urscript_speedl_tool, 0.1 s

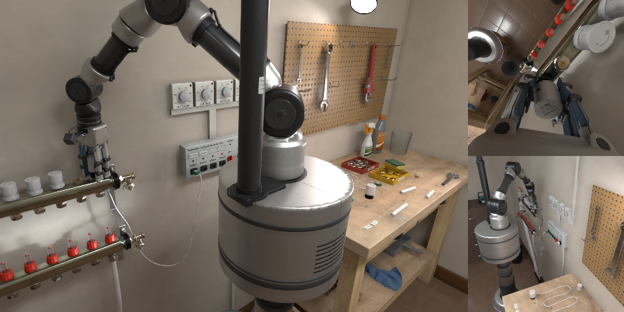R -418 381 852, -8 99 12, -89 -12 45, 42. Camera 689, 1 36 93, 100 -2 0

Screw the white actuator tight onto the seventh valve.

speedl(in_tool([0.000, 0.000, 0.000, 0.00, 0.00, 1.84]), a=5)
rq_move(179)
